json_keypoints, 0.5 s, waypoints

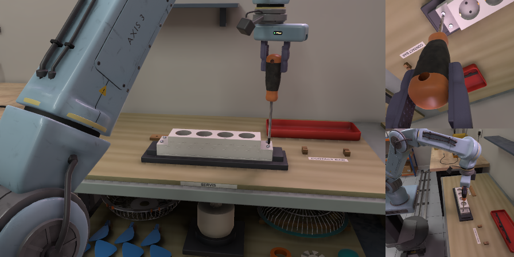R 574 -267 241, -1 0 -100, 32 95 0, 31. Base. Camera -241 -236 367, 94 15 -32, 16 -99 -1
{"arm": {"points": [574.8, -266.7, 361.2, 565.6, -290.9, 241.4, 581.8, -242.9, 241.1]}, "base": [0.0, 0.0, 0.000]}

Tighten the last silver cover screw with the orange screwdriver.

{"arm": {"points": [557.4, -267.3, 361.3, 564.3, -274.8, 241.3, 550.8, -260.1, 241.2]}, "base": [0.0, 0.3, 0.000]}
